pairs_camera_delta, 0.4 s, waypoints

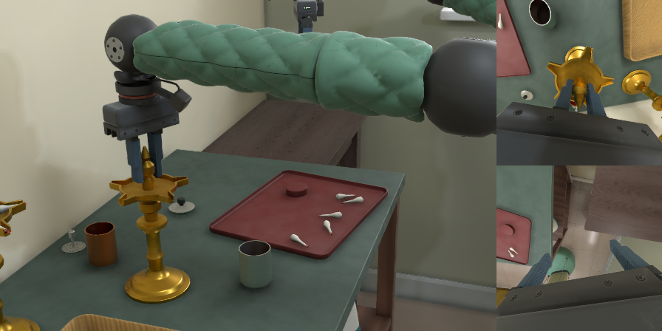R 142 -296 1733, 4 93 37, -3 -37 93, 110. L -164 10 1122, 4 93 38, -75 27 -60, 25. Camera 1457, -4 -93 -37

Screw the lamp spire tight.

R: position x=+0 y=+0 z=+0 rotation rx=+0.0 ry=+0.0 rz=+0.1 | L: position x=-1 y=+0 z=+0 rotation rx=+0.5 ry=+16.0 rz=+6.3 grip=-25
